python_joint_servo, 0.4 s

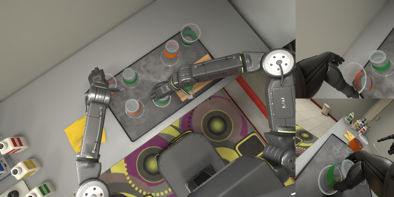R joints 103 35 -117 102 112 -34 -24, 496 -36 83, 0 0 -100, 22 97 0, 60, tips 13 2 105, 18 74 105, 3 76 105, -10 75 102, -23 76 91. L joints 109 30 -113 75 88 -50 36, 672 140 183, 0 0 -100, -97 23 0, 81, tips 13 11 103, 17 -89 104, 3 -90 105, -10 -90 102, -24 -88 86. Torso joints 681. Base. Camera 388 95 1025, 14 -7 -99, -57 -82 -2
right.servo_j([1.797, 0.607, -2.038, 1.773, 1.956, -0.594, -0.417])
right.gripper.move(0.060)
right.move_thumb(0.013, 0.002, 0.105)
right.move_index(0.018, 0.074, 0.105)
right.move_middle(0.003, 0.076, 0.105)
right.move_ring(-0.010, 0.075, 0.102)
right.move_little(-0.023, 0.076, 0.091)
left.servo_j([1.900, 0.526, -1.972, 1.312, 1.535, -0.870, 0.632])
left.gripper.move(0.081)
left.move_thumb(0.013, 0.011, 0.103)
left.move_index(0.017, -0.089, 0.104)
left.move_middle(0.003, -0.090, 0.105)
left.move_ring(-0.010, -0.090, 0.102)
left.move_little(-0.024, -0.088, 0.086)
torso.move(0.681)
base.move(0.000, 0.000, 0.000)

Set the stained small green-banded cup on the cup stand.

right.gripper.move(0.044)
right.move_thumb(0.013, 0.006, 0.104)
right.move_index(0.018, 0.070, 0.105)
right.move_middle(0.003, 0.074, 0.105)
right.move_ring(-0.010, 0.068, 0.102)
right.move_little(-0.023, 0.070, 0.092)
left.move_thumb(0.012, 0.011, 0.103)
left.move_index(0.017, -0.090, 0.103)
left.move_little(-0.024, -0.088, 0.085)
